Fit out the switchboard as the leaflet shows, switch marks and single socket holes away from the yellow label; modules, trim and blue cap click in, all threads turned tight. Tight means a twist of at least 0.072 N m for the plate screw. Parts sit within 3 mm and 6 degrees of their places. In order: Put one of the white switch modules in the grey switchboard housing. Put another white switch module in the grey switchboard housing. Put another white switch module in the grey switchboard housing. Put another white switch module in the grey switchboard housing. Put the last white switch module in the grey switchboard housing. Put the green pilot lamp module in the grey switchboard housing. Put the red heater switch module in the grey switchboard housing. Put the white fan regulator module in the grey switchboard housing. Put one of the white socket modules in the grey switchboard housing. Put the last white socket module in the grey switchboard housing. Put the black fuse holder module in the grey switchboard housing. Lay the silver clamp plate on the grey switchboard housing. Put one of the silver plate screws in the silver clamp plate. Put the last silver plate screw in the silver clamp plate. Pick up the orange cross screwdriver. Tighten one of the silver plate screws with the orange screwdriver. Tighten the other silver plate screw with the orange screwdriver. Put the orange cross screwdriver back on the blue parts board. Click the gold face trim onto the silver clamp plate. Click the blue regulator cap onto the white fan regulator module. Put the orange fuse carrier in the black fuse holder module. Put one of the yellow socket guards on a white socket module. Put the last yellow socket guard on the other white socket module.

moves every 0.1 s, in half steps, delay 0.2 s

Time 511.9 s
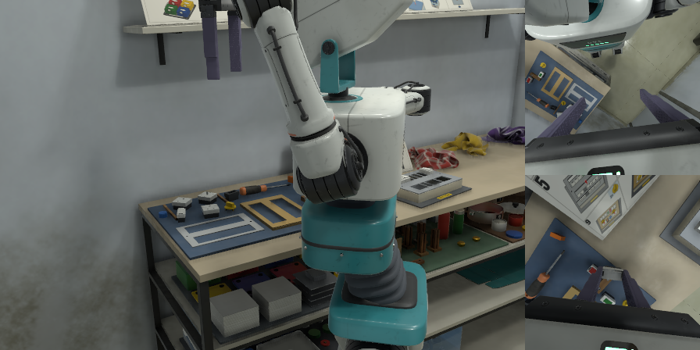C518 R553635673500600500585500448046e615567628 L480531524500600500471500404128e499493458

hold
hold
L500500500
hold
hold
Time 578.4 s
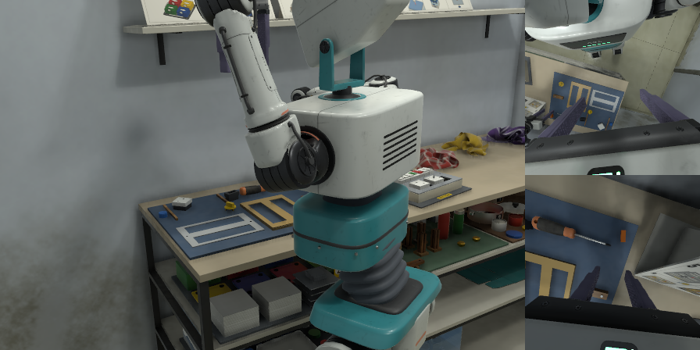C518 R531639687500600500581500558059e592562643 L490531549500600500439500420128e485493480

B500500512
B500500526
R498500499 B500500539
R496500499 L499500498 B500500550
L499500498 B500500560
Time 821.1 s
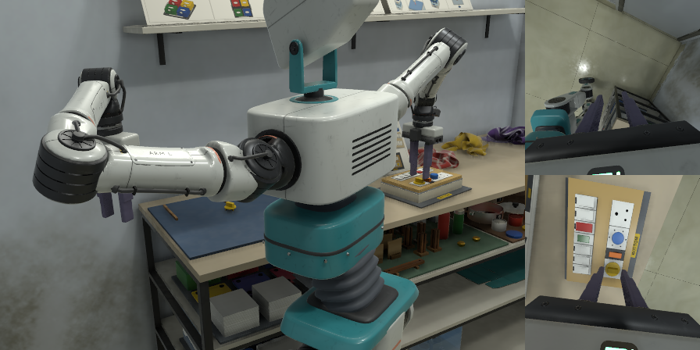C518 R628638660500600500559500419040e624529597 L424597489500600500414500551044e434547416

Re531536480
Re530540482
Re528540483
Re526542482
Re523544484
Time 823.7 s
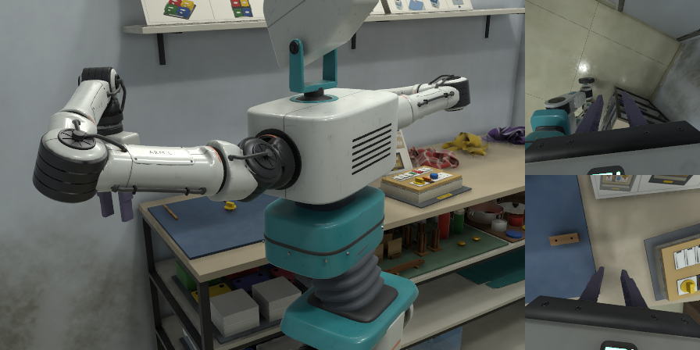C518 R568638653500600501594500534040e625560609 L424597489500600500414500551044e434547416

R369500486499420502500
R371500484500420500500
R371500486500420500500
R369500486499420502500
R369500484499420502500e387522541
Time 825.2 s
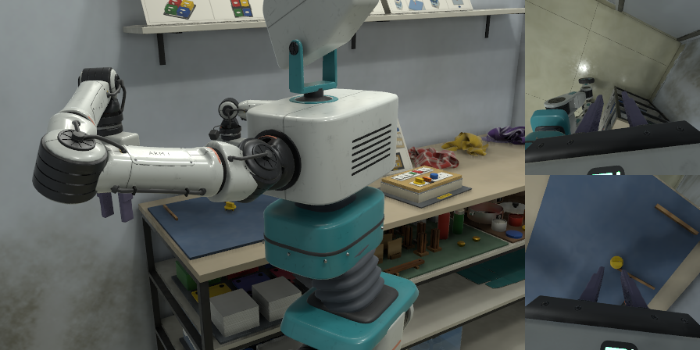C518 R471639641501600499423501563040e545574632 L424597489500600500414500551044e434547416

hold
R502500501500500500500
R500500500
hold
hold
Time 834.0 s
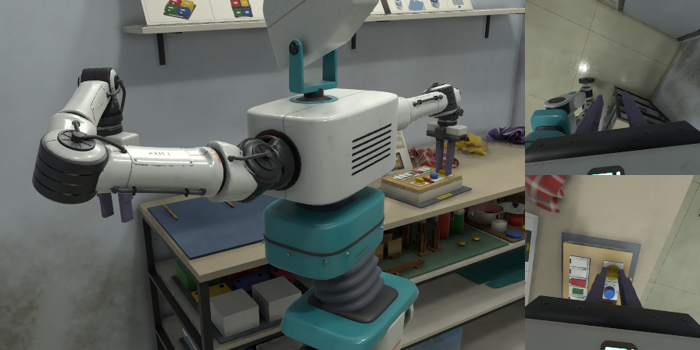C518 R655642679500600500559500419027e624565611 L424597489500600500414500551044e434547416

hold
hold
hold
R500490500
R501476498
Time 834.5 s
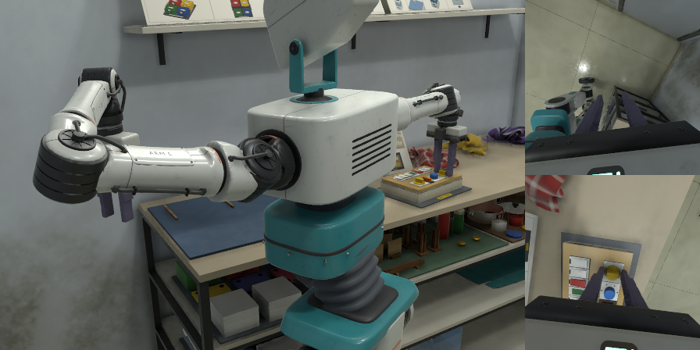C518 R655643679500600500559500419040e624565611 L424597489500600500414500551044e434547416

R493454488
R480426469
R468408451
R458404434e549460414
R458418434e538472425
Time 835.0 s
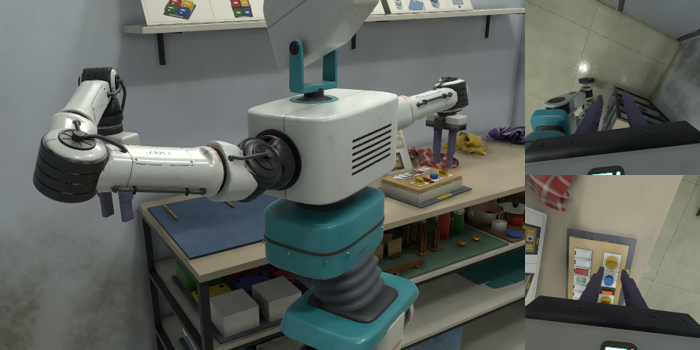C518 R651627673501600501559500419040e632558600 L424597489500600500414500551044e434547416

R470440452
R481466472
R491486487
R497498497
hold
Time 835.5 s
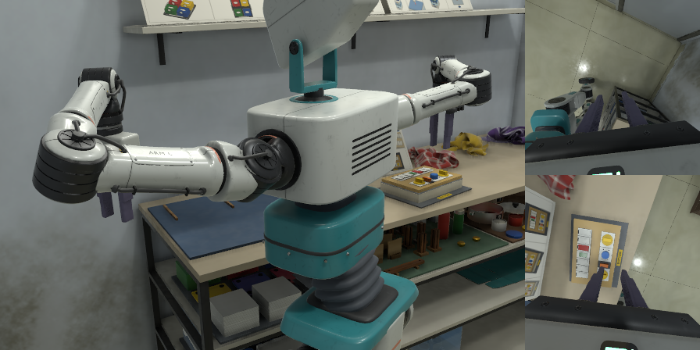C518 R644613662501600501559500419040e638553587 L424597489500600500414500551044e434547416

hold
hold
R500500500
hold
hold
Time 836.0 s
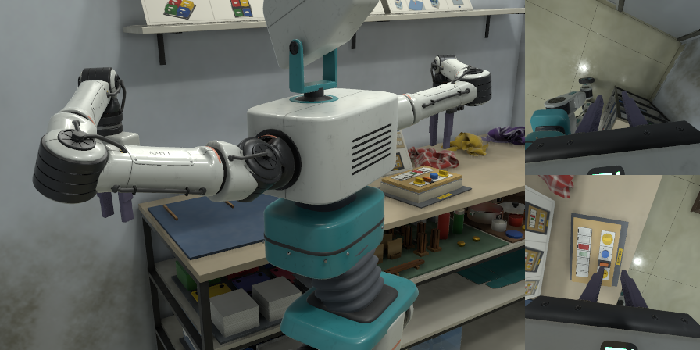C518 R644613662500600500559500419040e638553587 L424597489500600500414500551044e434547416

hold
hold
hold
hold
hold
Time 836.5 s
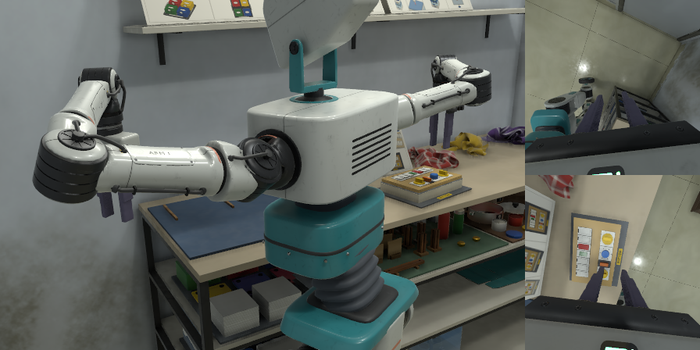C518 R644613662500600500559500419040e638553587 L424597489500600500414500551044e434547416

done
